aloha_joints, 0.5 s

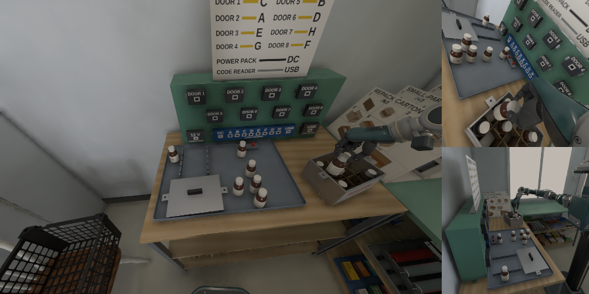R joints 73 83 -63 89 111 -71 -41, 501 -418 201, 0 0 -100, 73 68 0, 11, tips 15 30 124, 15 66 125, 7 45 63, -10 43 56, -22 42 51. Torso joints 673. Base. Camera 135 -3 579, 73 3 -69, 4 -100 0
[1.276, 1.456, -1.105, 1.545, 1.940, -1.239, -0.708, 0.11, 0.015, 0.030, 0.124, 0.015, 0.066, 0.125, 0.007, 0.045, 0.063, -0.010, 0.043, 0.056, -0.022, 0.042, 0.051, 0.673, 0.000, 0.000, 0.000]

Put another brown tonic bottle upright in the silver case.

[1.129, 1.470, -1.167, 1.556, 1.976, -1.046, -0.804, 0.00, 0.017, 0.049, 0.118, 0.018, 0.046, 0.118, 0.007, 0.045, 0.063, -0.010, 0.042, 0.057, -0.022, 0.042, 0.051, 0.673, 0.000, 0.000, 0.000]
